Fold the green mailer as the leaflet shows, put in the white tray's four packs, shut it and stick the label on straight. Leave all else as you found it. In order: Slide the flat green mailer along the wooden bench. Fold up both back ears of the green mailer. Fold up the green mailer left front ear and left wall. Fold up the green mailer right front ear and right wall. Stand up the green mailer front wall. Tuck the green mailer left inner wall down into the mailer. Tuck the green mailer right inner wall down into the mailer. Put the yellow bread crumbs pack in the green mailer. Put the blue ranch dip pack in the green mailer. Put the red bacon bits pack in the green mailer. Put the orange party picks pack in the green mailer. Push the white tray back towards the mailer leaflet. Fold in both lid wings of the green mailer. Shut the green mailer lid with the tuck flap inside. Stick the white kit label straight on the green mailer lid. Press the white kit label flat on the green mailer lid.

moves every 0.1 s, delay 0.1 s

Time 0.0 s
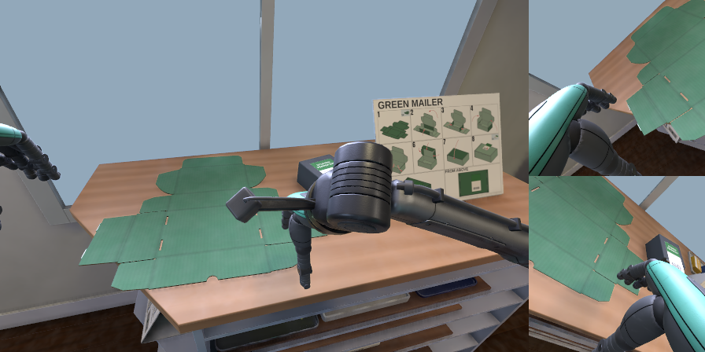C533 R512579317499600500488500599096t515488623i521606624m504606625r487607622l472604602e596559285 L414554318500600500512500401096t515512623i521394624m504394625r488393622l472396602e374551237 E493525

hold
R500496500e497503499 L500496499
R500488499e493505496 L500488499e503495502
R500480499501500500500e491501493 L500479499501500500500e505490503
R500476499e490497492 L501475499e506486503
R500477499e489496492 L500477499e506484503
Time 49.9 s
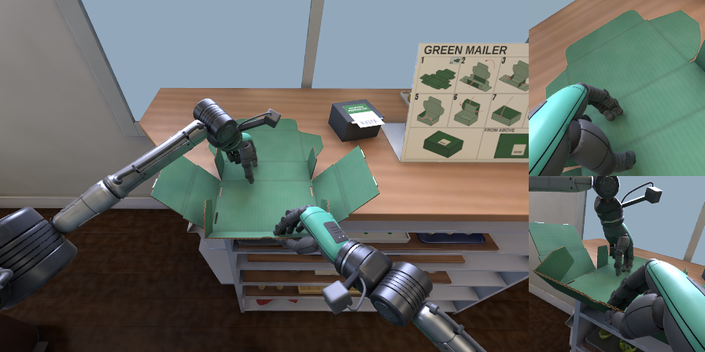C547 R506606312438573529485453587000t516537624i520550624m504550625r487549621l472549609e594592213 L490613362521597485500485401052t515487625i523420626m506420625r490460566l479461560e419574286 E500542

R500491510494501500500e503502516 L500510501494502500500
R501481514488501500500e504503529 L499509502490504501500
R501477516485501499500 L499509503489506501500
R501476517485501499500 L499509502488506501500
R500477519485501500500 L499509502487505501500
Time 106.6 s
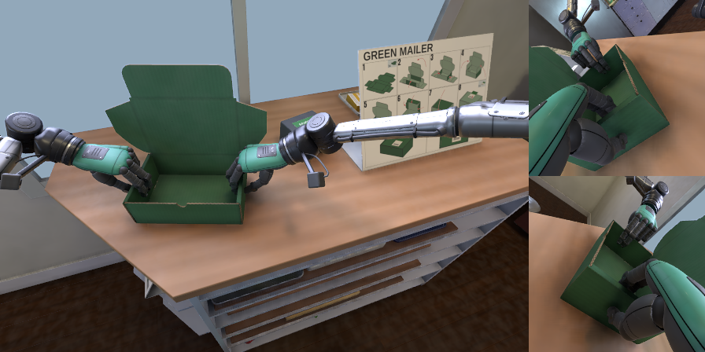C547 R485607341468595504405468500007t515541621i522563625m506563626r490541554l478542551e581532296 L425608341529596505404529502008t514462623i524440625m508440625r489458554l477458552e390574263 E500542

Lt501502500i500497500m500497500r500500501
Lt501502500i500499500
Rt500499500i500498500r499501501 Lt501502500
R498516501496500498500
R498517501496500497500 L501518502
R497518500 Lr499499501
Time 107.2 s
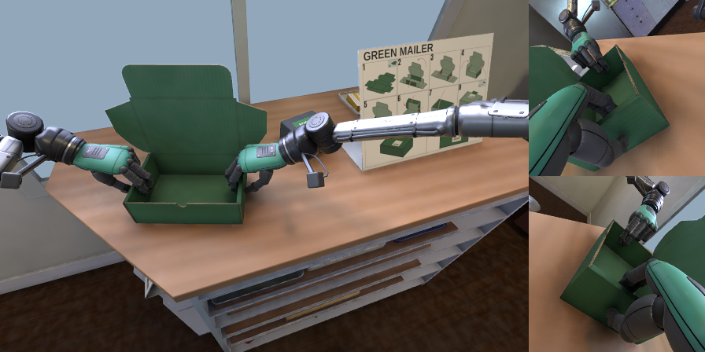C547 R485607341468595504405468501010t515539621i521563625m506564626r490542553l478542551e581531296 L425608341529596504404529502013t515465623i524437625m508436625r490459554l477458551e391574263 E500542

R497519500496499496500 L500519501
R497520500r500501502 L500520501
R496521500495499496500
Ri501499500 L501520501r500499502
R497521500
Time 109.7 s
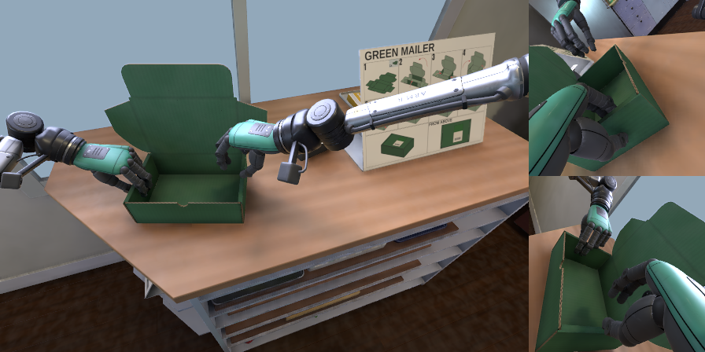C547 R482588339467593519418462543027t515526624i524568625m506568626r490540566l478539560e584509290 L426608341529596504404529502004t515461624i524442624m502442625r490458559l479460556e391574262 E500542

R496497500501518502500e486485500 Lm505515492r500499498l500500498
R495496501502518502500e482485501
R493493502501519502500 Lm503516491l501499498
R491487503500518501500e479485500
R485472506497516499500e474474494
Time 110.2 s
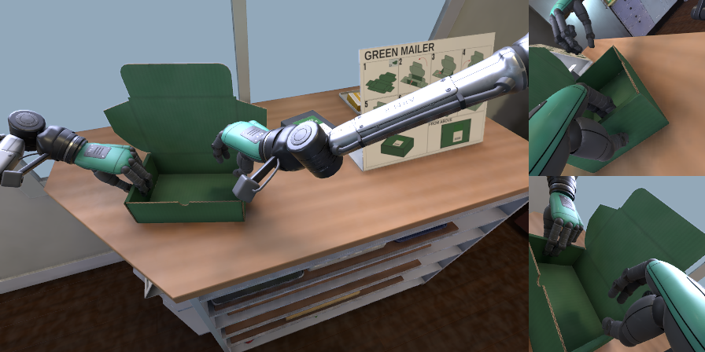C547 R479584338472591532440458568027t515526624i524568625m506568626r490540566l478539560e574501290 L426608341528596503404528502004t517461624i523442624m510443624r490457557l479460553e391574262 E500542

R480458509493514497500e464457483 Lr500500499l500499498
R478450512492513495500e465458479
R479450514492513495500e474474484
R481451518491514496500e482491495
R482452521491514496500e483504505
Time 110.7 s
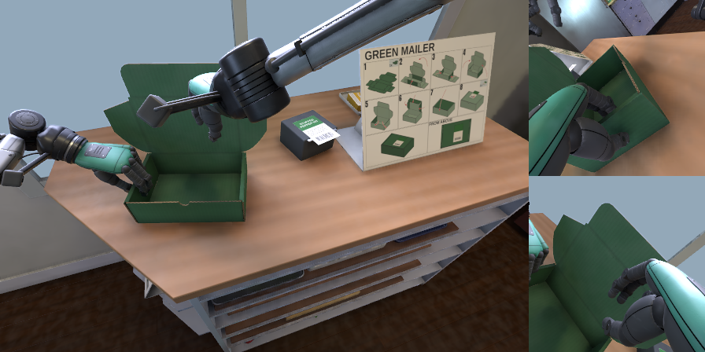C547 R470560344486595527458470585027t515526624i524568625m506568626r490540566l478539560e559485283 L426608341528596503404528502004t517461624i523442624m510443624r490456557l478459551e391574262 E500542

R482456526490513495500e475508508
R482461531490513495500
R482471534491512496500
R484481537493510497500e458527512
R489488533495508498500e464529510
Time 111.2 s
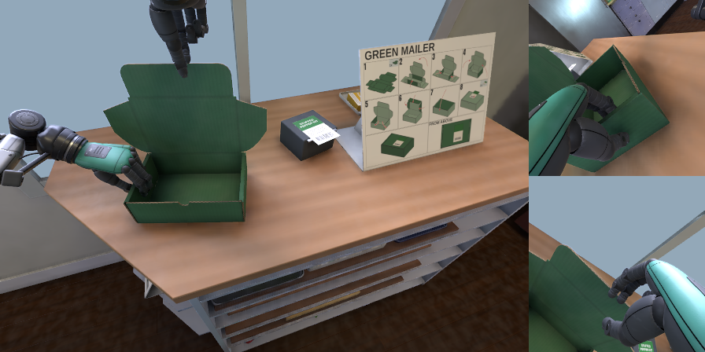C547 R460540358499599511478489597027t515526624i524568625m506568626r490540566l478539560e540494288 L426608341528596503404528502004t517461624i523442624m509443625r490456556l478459551e391574262 E500542

R496496519497505500500
R499499508
R501500503501500500500
hold
hold
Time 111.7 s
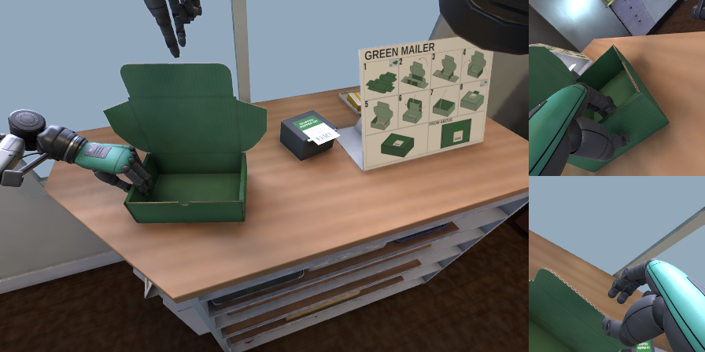C547 R458537364501600507483493598027t515526624i524568625m506568626r490540566l478539560e535498290 L426608341528596503404528502004t517461624i523442624m509443625r490456556l478459551e391574262 E500542

hold
hold
R499502504
hold
hold
hold
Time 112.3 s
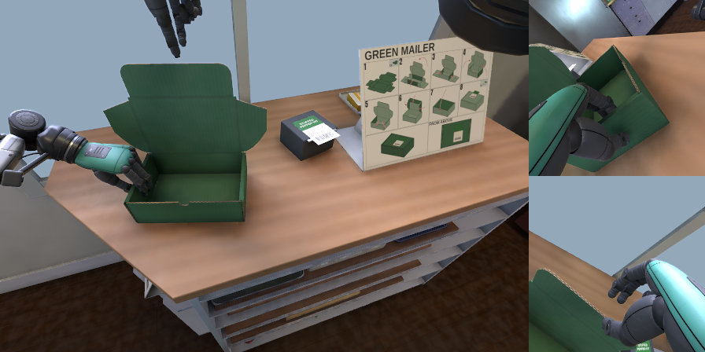C547 R458537364501600508483493598027t515526624i524568625m506568626r490540566l478539560e534498290 L426608341528596503404528502004t517461624i523442624m509443625r490456556l478459551e391574262 E500542

R499514502e505509506 L502515498
R499527503499499500500e508518511 L502516498
R499533503499498500500e510523513 L502517498
R500531503499498500500e509523512 L502518498
R500519503e507514506
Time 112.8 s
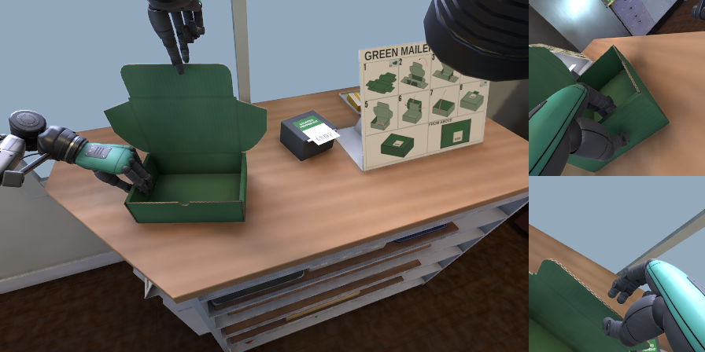C547 R458548364500600507481493598027t515526624i524568625m506568626r490540566l478539560e538507295 L426608341528596503404528502004t517461624i523442624m509443625r490456556l478459551e391574262 E500542

R499508503e501505502
Re500501500
R499502502
hold
Rt500502500i500498500m501496499
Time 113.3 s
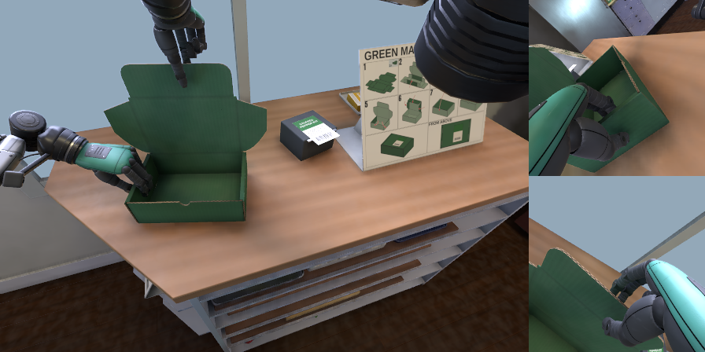C547 R458551364500600507481493598027t515526624i524568625m506568626r490540566l478539560e538509296 L426608341528596504404528502004t517461624i523442624m509443625r490456556l478459551e391574262 E500542

Rt500505500i500496500m501494499
hold
Rt500504500i500496500m500495500
Rt500504500i500496500m500496500
Rt500504500i500496500m500496500
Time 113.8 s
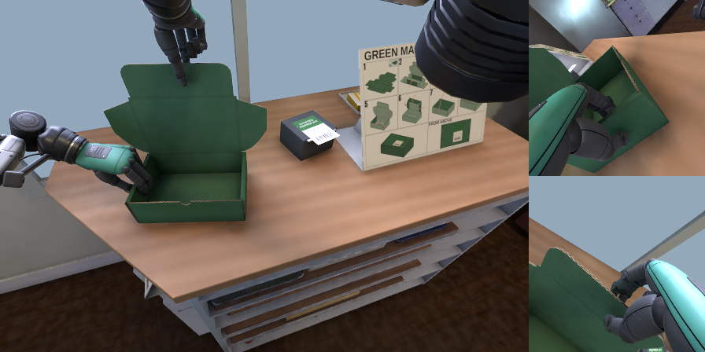C547 R458551364500600507481493598017t515531624i524563625m507562625r490540566l478539560e538509296 L426608341528596504404528502004t517461624i523442624m509443625r490456556l478459551e391574262 E500542

Rt500504500i500496500m500495500
Rt500504500i500496500m500496500
Rt500504500i500496500m500495500
Rt500504500i500496500m500495500
Rt500504500i500495500m500495500
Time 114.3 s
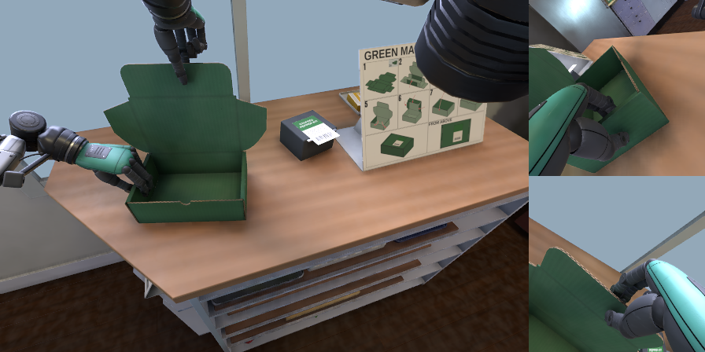C547 R458551364500600507481493598004t515537624i524557625m507555625r490540566l478539560e538509296 L426608341528596504404528502004t517461624i523442624m509443625r490456556l478459551e391574262 E500542

Rt500501500i500495500
Rt501508497i499497498m499497498
Rt502521491i497492496m499492495r500500497l501500498
Rt504533484i496487494m498487492
Rt504533483i496485493m498485491r500500497l501500497
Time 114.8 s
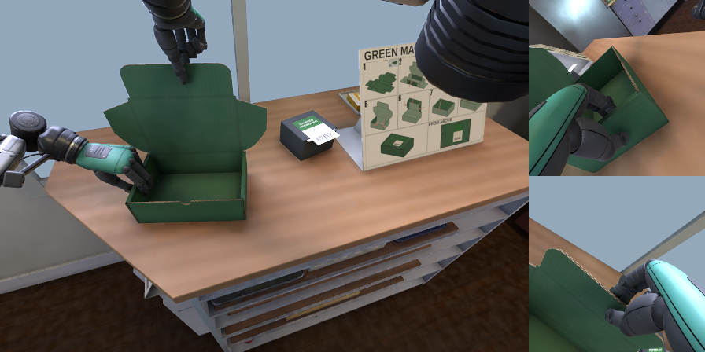C547 R458551364500600507481493598000t516540624i524554625m507552625r490540564l479539558e538509296 L426608341528596504404528502004t517461624i523441624m509442625r490456556l478459551e391574262 E500542

Ri497484493r500500497
Rm496485491r500500497l501500498
Rr500500497l500500498
Rr500500497l500500498
hold
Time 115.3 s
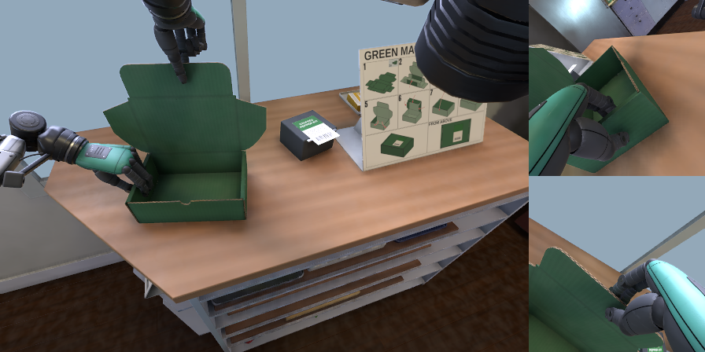C547 R458551364500600507481493598000t517540624i526553625m506551625r490540560l479539555e538509296 L426608341528596504404528502004t517461624i523442624m509443625r490456556l478459551e391574262 E500542

R499501502500499500500r500501497l500501498
hold
hold
R499502503501500500500r500501499l500501499
R499502501504500500500e506502502
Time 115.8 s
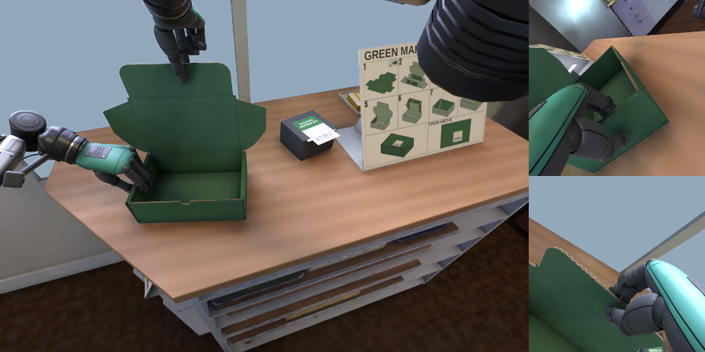C547 R458551364500600507481493598000t517540624i526553625m506551625r490541557l479540552e539508296 L426608341528596504404528502004t517461624i523441624m509443625r490456556l478459551e391574262 E500542

R499503499508500500500e509504504
R499504498512500499500r499501499l500501499e513504503
R498505498514499500500e512505504
R498506498515499500500e510503503
R498507498515500500500
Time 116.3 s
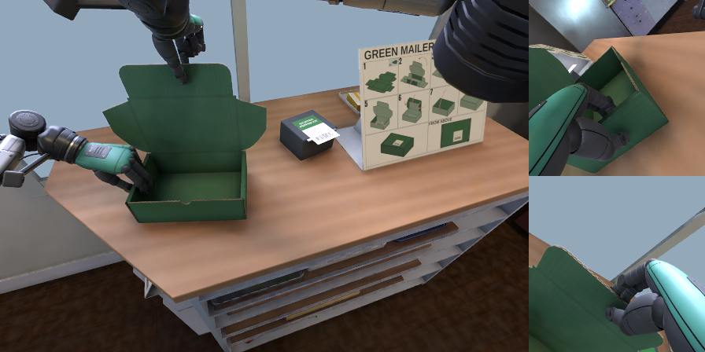C547 R458551363500597525481476595000t517541624i526554625m506551625r490542556l478542551e544510297 L426608341528596504404528502004t517461624i523441624m509443625r490456556l478459551e391574262 E500542

R498509498514500500500t502532483i493483492r500501500
R498511499514499500500
R498514500514499499500
R498516501514500499500
R498518501514500499500t503531483i494484492e495504501
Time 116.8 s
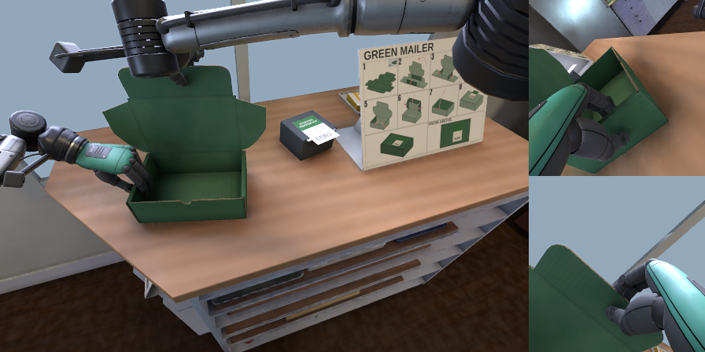C547 R458552362499584554481447583000t516542623i526555625m506553625r490543556l478542551e546510298 L426608341528596504404528502004t517461624i523441624m509442625r490456556l478459551e391574263 E500542

R498520501514499499500e494505501
R499523503514499499500
R500525505514500499500e492519505
R500527506514500499500t505527486i499480492e494526507 Le503504500
R499528506513500499500e495531507 Le501500500
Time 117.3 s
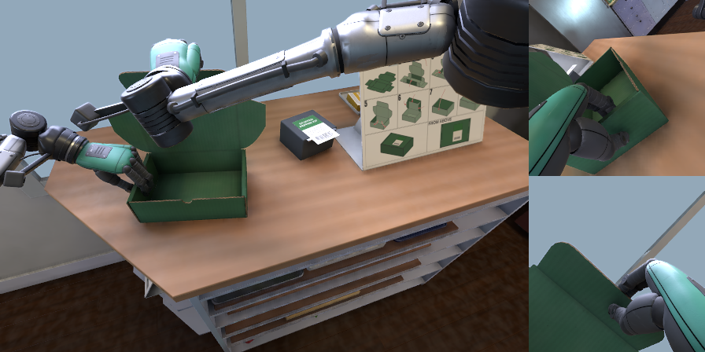C547 R458554362498565576481425563000t515546622i520558626m506556626r490543556l478542551e544515299 L427608341528596504404528502004t517460624i523441625m509442625r490456556l478459551e391574263 E500542

R499525505513500500500e495532506
R500522505514500500500t504530483e495531504
R500521505516500499500e493533503
R500521506517501499500i501483493e492531500
R500522505516501500500e491534499
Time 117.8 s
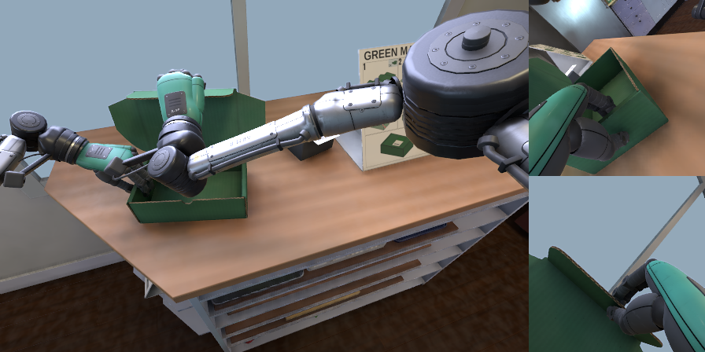C547 R458561363498539592481409538000t515543623i520556625m506555626r490543556l478542551e540531301 L427608341528596504404528502004t517460624i523441625m509442625r490456556l478459551e390573263 E500542

R500521505516500500500e492534498
R499523505516500499500e491535496
R499522505514500499500e491533494
R499520505508500499500t503530483i496481491m498481489e495524495
R499518506e499516497
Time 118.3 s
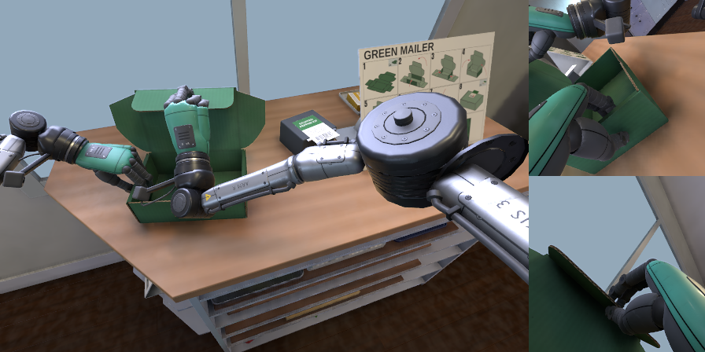C547 R458566364498507600483402507000t517542624i525557626m507555626r490543556l478542551e536547299 L426608341528596504404528502004t517460624i523441625m509442625r490456556l478459551e390574263 E500542

R498516505e501509498
Ri490482492
hold
hold
R496511502t500523489i495485495m499484493
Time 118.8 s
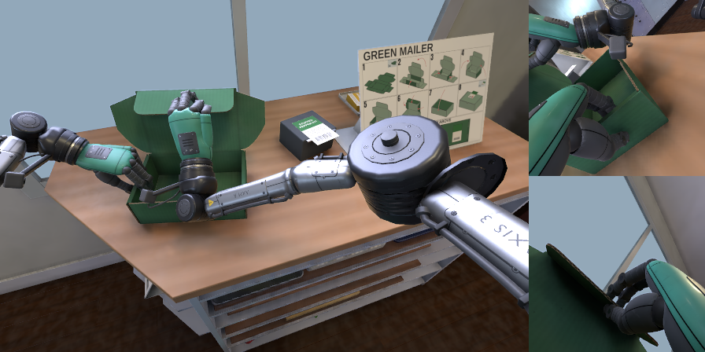C547 R458568365499504600484401504000t520543623i526558626m506556626r490543556l478542551e536549298 L426609341528596504404528502004t517460624i523441625m509442625r490456556l478459551e390574263 E500542

R497509502t501508497i499495498m500494497e507504501
R497507501t501499500i501500500m500500499e508505501
R497505500495499498500t501498500i501501500m499501500e509504501
R499498494493499498500t500498500i501500500e514500503
R504491486491500499500t500498500i501501499m500501500e523498504
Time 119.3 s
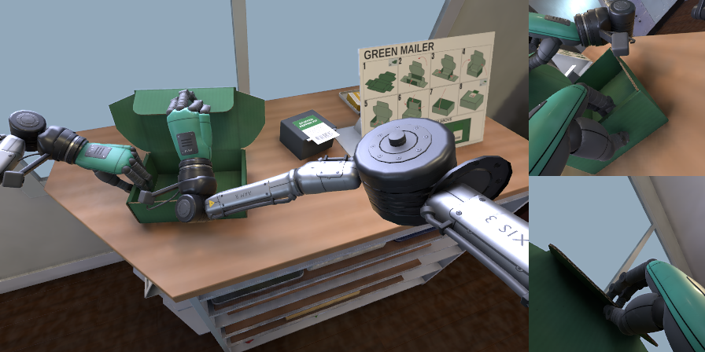C547 R458567363498508600482402508004t520541624i526562627m506559627r490543556l478542551e540550299 L426608341528596504404528503004t517460624i523441625m509442625r490456556l478459551e390573262 E500542

R510484476487500499500t499494500i501503499m500505499r500499501l500499501
R515479467482500499500t497487500i500508498m500511498r500500503l500500503
R522482462480501499500t496486501i497511499m500512499r500498506l500499504e534485504
R524489464482501499500t496489501i497507500m500507500r500499503l501498506e530490501
R516496478489500499500i497501500m500502500r500497504e518497499
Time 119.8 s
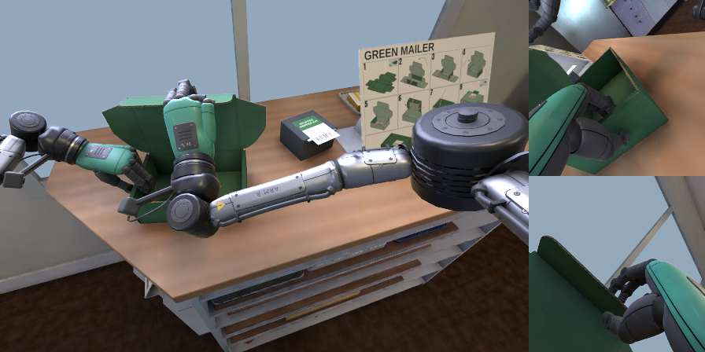C547 R467559345498536593482408535029t517528624i526572625m506570625r490542560l478541555e557544301 L427608341528596504404528503004t517460624i523441625m509442625r490456556l478459551e390573262 E500542

Ri499497500m500499500r500498504l500500502e506498500
Rl500500502
hold
Rr500501501
Rr500501501l501499501
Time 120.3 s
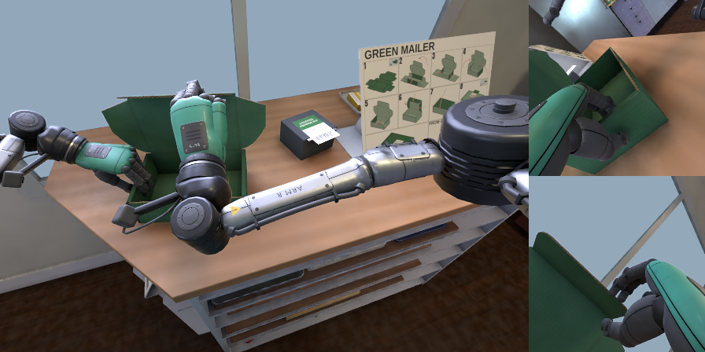C547 R470558341498541591481411540031t515524625i524570625m506570625r490540565l478539559e559543300 L426608341528596504404528503004t517460624i523441625m509442625r490456556l478459551e390573262 E500542

hold
R498503504499500500500
hold
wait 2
Re502510498
Re505526494
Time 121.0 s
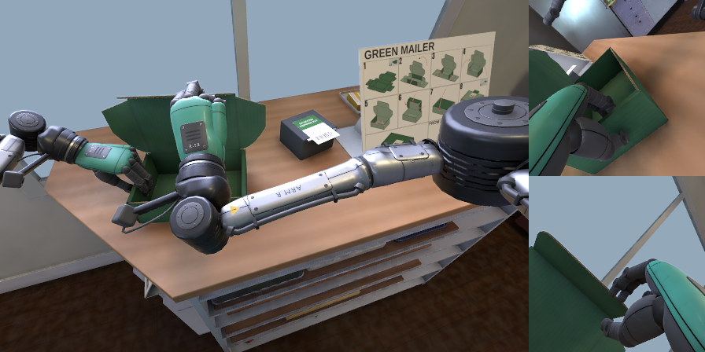C547 R470559341498542591481411541031t515524625i524570625m506570625r490540566l479539560e559544300 L427608341528596504404528503004t517460624i523441625m509442625r490456556l478459551e390573262 E500542

R499502503e506538490
Re505541487
R499502503e503541484
R498502502e501540482
Re499540480
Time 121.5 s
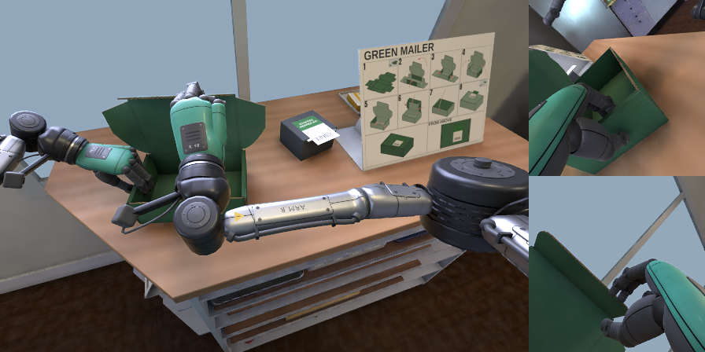C547 R470559341498542591481411541031t515524625i524570625m506570625r490540566l479539560e561562295 L426608341528596504404528503004t517460624i523441625m509442625r490456556l478459551e390573262 E500542

Re496539477
R498502503e494537474
R498502502e492534472
Re490533470
R498502502e487531468
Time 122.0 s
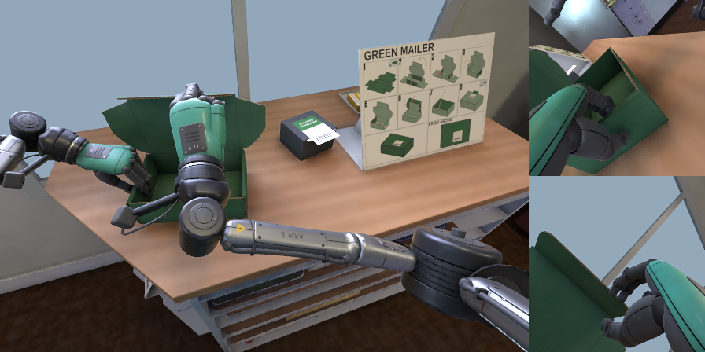C547 R470559341498542591482411542031t515524625i524570625m506570625r490540566l479539560e557586279 L426609341528596504404528503004t517460624i523441625m509442625r490456556l478459551e390574262 E500542

R497502503e485529467
R497502503501499499500e483526465
R498502502e481523463
R509509500497496500500e503515473 L500514499
R525520498493491500500e537507484 L499508499
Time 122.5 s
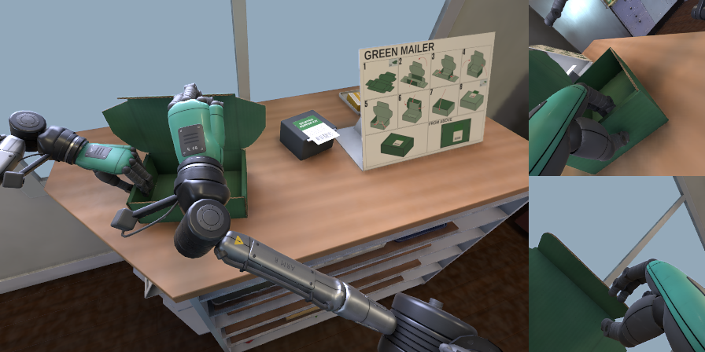C547 R470559341497543590481411541031t515524625i524570625m506570625r490540566l479539560e551599261 L427608341528596504404528503004t517460624i523441625m509442625r490456556l478459551e390573262 E500542

R537526502491487499500e554503485 L497506496495498501500
R541526509490486499500 L493506491496495501500
R541523513490487498500 L489506486496493500500
R541520515490487497500 L487506484497492500500
R543517514489488497500 L487506484497492500500
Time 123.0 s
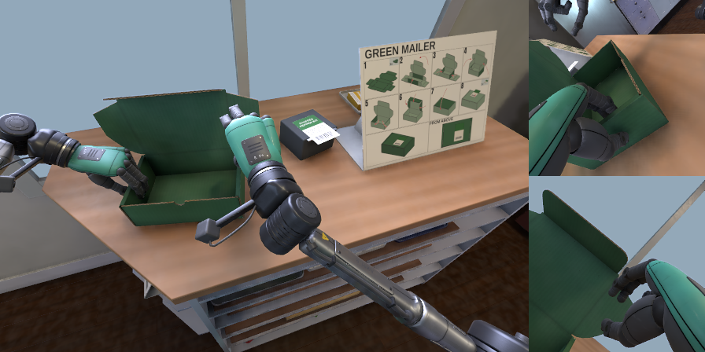C547 R490573343479557579467420550031t515524625i524570625m506570625r490540566l479539560e583594255 L424608337528596504404528495004t516460624i523442624m510442625r490456556l478459551e386573254 E500542

R545515512488488497500e562456502 L488506485497492500500
R547512508488488497500e561446500 L489506485497492501500
R549509503487489496500 L489506485497492501500
R549506496487489495500 L491506488497494500500
R547503489488489495500 Lt506464480i498513495
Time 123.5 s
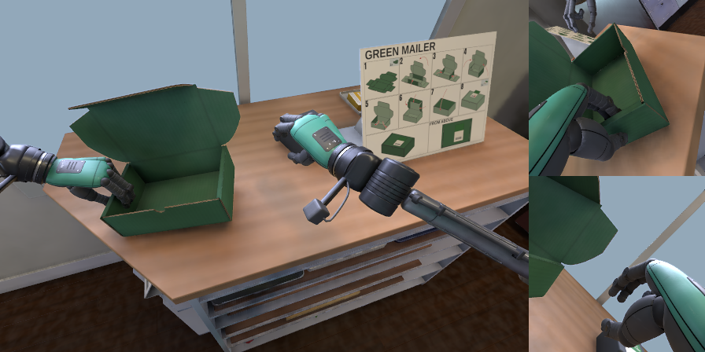C547 R514580346467574559450434556031t515524625i524570625m506570625r490540566l479539560e613565253 L418608330527596508406528481003t515461624i523443624m510441625r490456556l478459551e380570243 E500542

R542501486489491495500
R534500486491494496500
R527500486492495496500
R525500485492494496500 Lt507464479m495518490
R526499482492494496500
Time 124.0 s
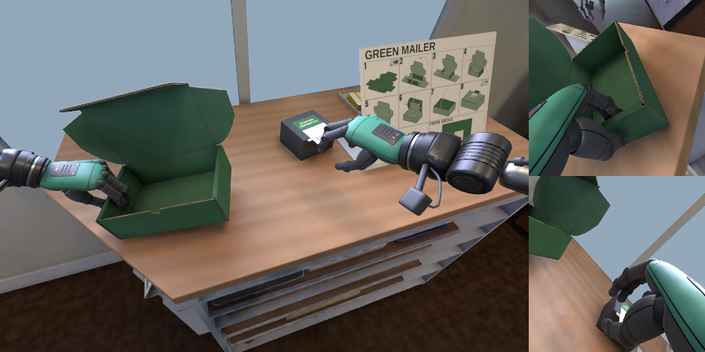C547 R533581339467584542438447557031t515524625i524570625m506570625r490540566l479539560e623543245 L418608330528596508406529480003t515461624i524443624m510441625r490456556l478459551e380570242 E500542

R526499479492493495500
R527498475491492494500
R530498471489491493500
R523499476491492495500
R509499489 Lt508463479
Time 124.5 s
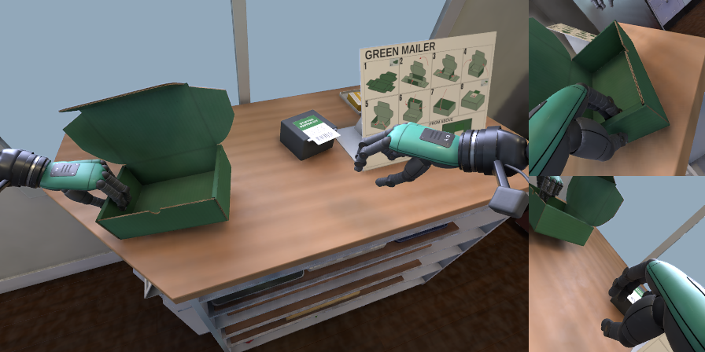C547 R550580324472593523425464555031t515524625i524570625m506570625r490540566l479539560e626532230 L418608330528596508406529480003t515461624i524443624m510442625r490456556l478459551e380570242 E500542

hold
R499501500
hold
hold
hold
hold
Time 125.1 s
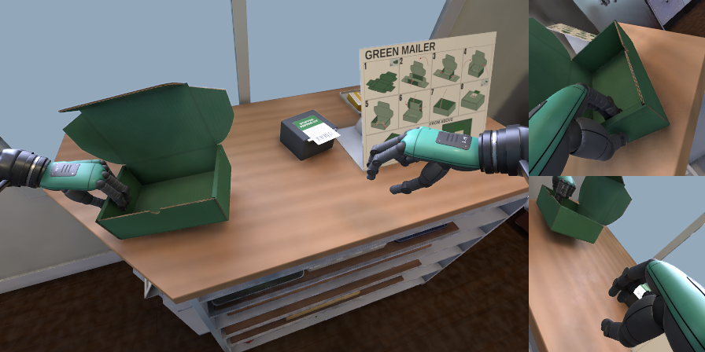C547 R552580323472594520423466554031t515524625i524570625m506570625r490540566l479539560e626532230 L418608330528596508406529480003t516461624i524443624m510442625r490456556l478459551e380570242 E500542

R499499498 Lt509463478
R499498497
hold
hold
hold
L500505498497502501500t506476489i498508497m496512494
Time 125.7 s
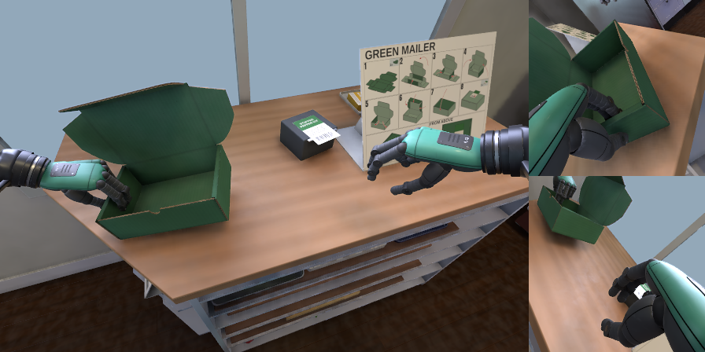C547 R551580322472594520423466554031t515524625i524570625m506570625r490540566l479539560e626531229 L418608330528596508406529480003t516461624i524443624m510442625r490456556l478459551e380570242 E500542

L502504499497504501500t501496499i500501500m499502500
L504503499498505500500t500501500i500499500m501500500
L504503500498505500500t500501500i500499500m501499500
L504502500498505500500t500501500i500498500m501498500
L503498500498504500500t501501500i500497500m501497500
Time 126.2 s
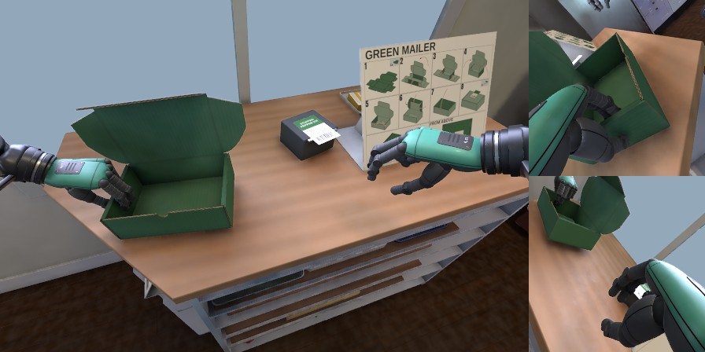C547 R551580322472594520423466554031t515524625i524570625m506570625r490540566l479539560e626531229 L420608330528596505405528489009t515465625i524441624m510440625r490456556l478459551e382571246 E500542

L501480498498503500500t501508499i500492500m500493500r500502502l500501501
L498460495499500500500t500515499i501486501m499489500r500501503l501503503
L493453488500494500500t499516500i501485501m499487500r500502506l501502505e483477483
L491458479500489499500t499510500i500490500m497492500r500501504e480474467
L491469473500487499500i499497500r500500504e488488461
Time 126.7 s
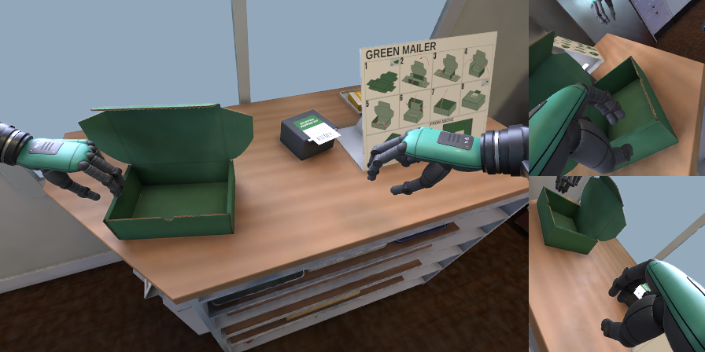C547 R551580322472594520423466554031t515524625i524570625m506570625r490540566l479539560e626531229 L418589325528596506406528482041t515481624i525424625m509426625r490459562l479461556e376563240 E500542

L490479471500487499500t500501500i499501500r500500502l500500502e498505459
L488484469499487498500m499500500r500500502e505514458
L486484462499485498500r500500502l500500502e513522453
L483484455500482498500e522528449
L480484451500481498500r500501501l500500502e529529449
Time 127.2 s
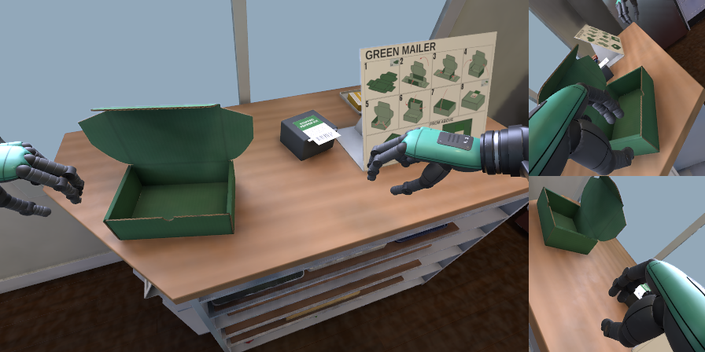C547 R551580322472594520423466554031t515524625i524570625m506570625r490540566l479539560e626531229 L411578306528595515415532458042t515482624i524425625m506425625r490458565l478461558e381571215 E500542

L480484449500481499500r500501501
L480484450500481499500
L481486455499482499500
L488492472499489499500
hold
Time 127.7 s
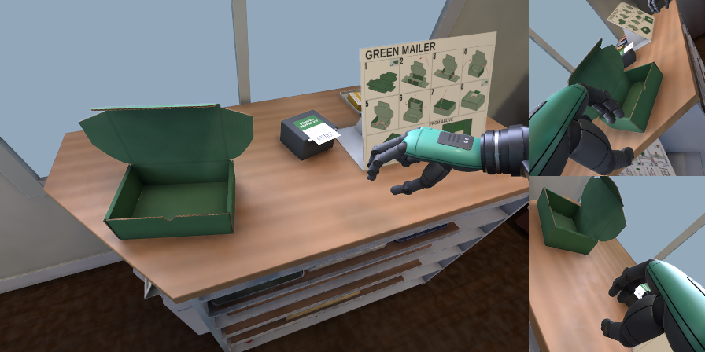C547 R551580322472594520423466554031t515524625i524570625m506570625r490540566l479539560e626531229 L402570284524594525433534434042t515482624i524425625m506425625r490459566l478461560e397581196 E500542

hold
L499501501
hold
hold
hold
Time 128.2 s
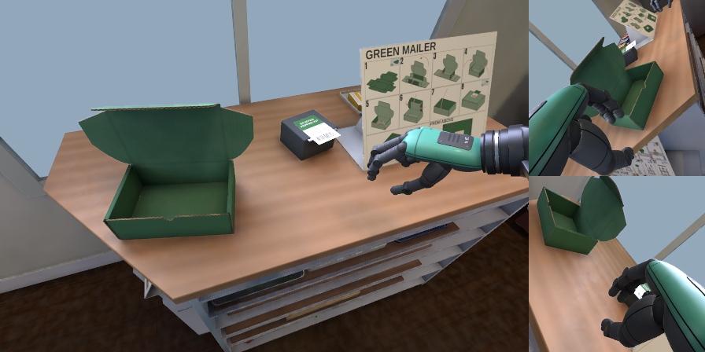C547 R551580322472594520423466554031t515524625i524570625m506570625r490540566l479539560e626531229 L401570284524594524433534434042t515482624i524425625m506425625r490459566l478461560e397581196 E500542

L500499500
hold
hold
hold
B501497498
B504489493
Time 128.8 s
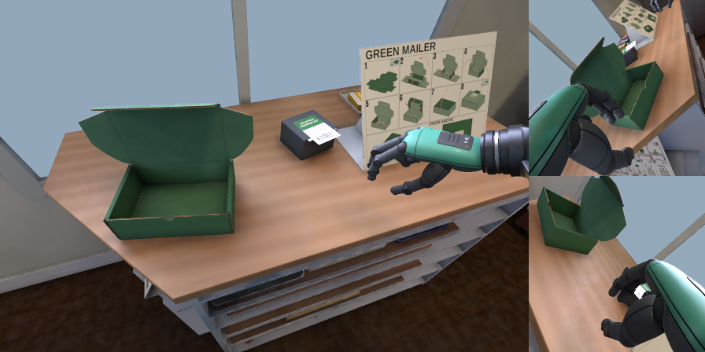C547 R552580322472594520423466554031t515524625i524570625m506570625r490540566l479539560e627531229 L401570284524594524433534434042t515482624i524425625m506425625r490459566l478461560e397581196 E500542

B508477487
B512464480
B515454474
B518447469
B519443467
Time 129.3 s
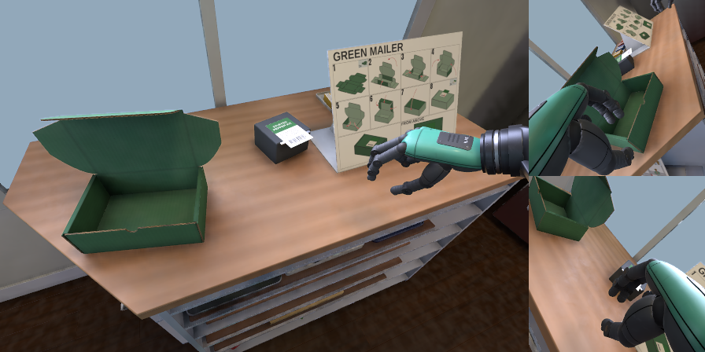C547 R552580322473594520423466554031t515524625i524570625m506570625r490540566l479539560e630531228 L401570284525594524433534434042t515482624i524425625m506425625r490459566l478461560e400581198 E500542

B519441466
B519442467
B518446468
B516452472
B513461477
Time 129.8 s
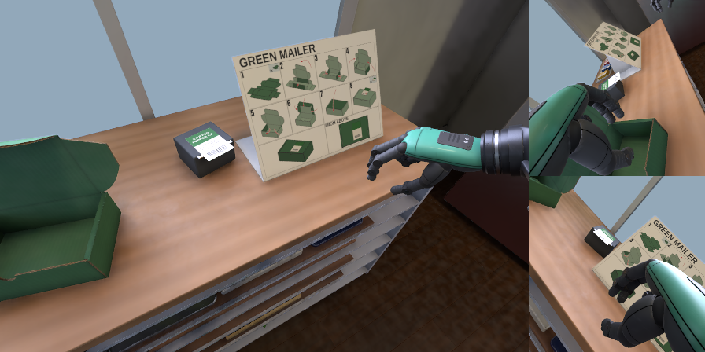C547 R551580322472594520423466554031t515524625i524570625m506570625r490540566l479539560e628531228 L401570284524594524433534434042t515482624i524425625m506425625r490459566l478461560e398581197 E500542

B510472484
B506484490
B503493495
B506493495
B514484489
